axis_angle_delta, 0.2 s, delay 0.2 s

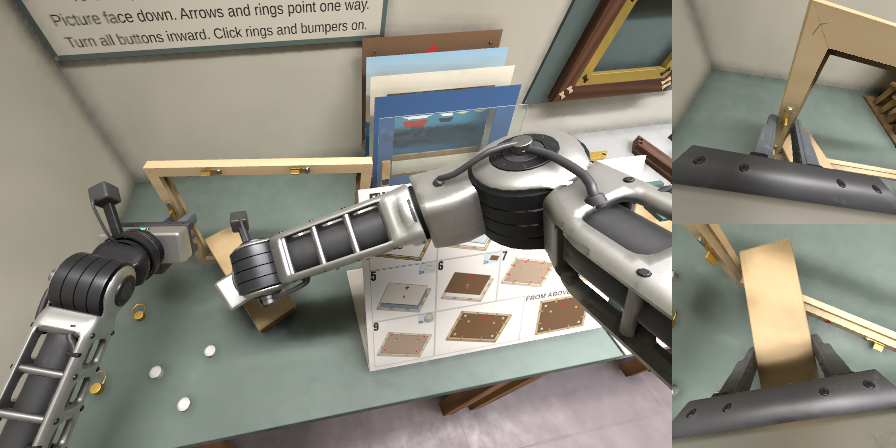R 379 180 38, 37 32 -87, 69 -73 3, 72. L 440 305 133, 87 9 -48, 11 -99 0, 21. Base. Head 5 50. Camera 116 6 533, 64 6 -76, 9 -100 0

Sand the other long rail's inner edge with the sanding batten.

right position: 2.3 2.3 -0.2; rotation: -0.44 0.81 0.38 0.5; gripper: 6.1
left position: 0.1 -0.1 -0.3; rotation: -0.97 0.21 0.14 0.5; gripper: 0.0
